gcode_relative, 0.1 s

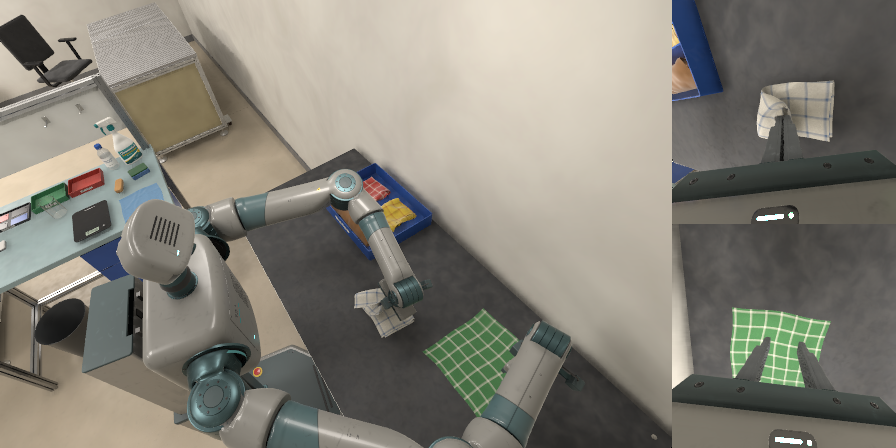R 734 -366 120, 0 0 -100, -98 -18 0, 50. L 529 -6 67, -6 39 -92, 14 -91 -40, 2. Base. Camera 320 -497 1150, 12 63 -77, 93 -35 -13

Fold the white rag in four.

T2 G91 G1 X0.9 Y-5.6 Z-2.7 A1.2 B0.1 C0.0 S0.0
